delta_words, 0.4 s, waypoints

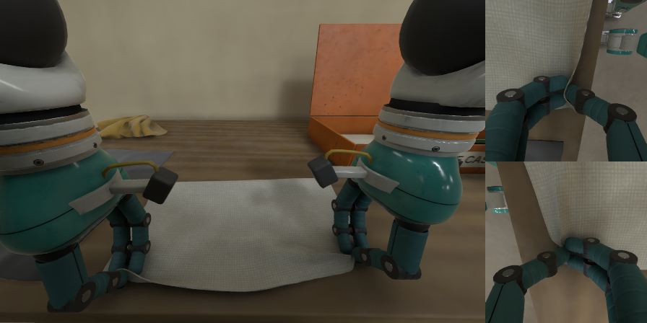R 148 200 132, 0 100 -1, 0 1 100, 0, tips 0 -5 140, 12 7 143, -12 8 144. L -139 199 107, 0 100 -1, 2 -1 -100, 0, tips 0 6 143, 12 -6 144, -12 -6 144. Base. Head 0 28. Camera 215, 0 47 88, 100 0 0

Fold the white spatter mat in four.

R up 2 away 2 cw 1t500514493i500487494m500485493 L up 4t500480488i500514493m500514494 B500500500 E498497
